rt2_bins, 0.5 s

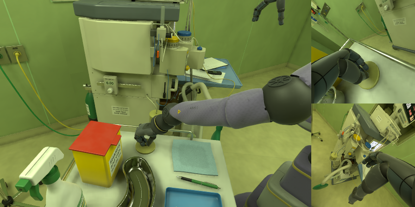R 413 33 1337, 0 0 -100, 100 0 0, 83, tips 17 -11 104, 26 92 107, 7 92 107. L 472 597 943, 1 0 -100, -87 -50 -1, 2, tips 17 -33 105, 26 -50 106, 7 -50 106. Camera 63 897 1459, 64 -53 -55, -62 -78 3

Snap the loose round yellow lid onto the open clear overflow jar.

0 128 128 128 128 128 128 0 128 128 128 128 128 128 128 128 128 137 116 188 128 128 128 255 127 130 129 128 127 129 128 127 129
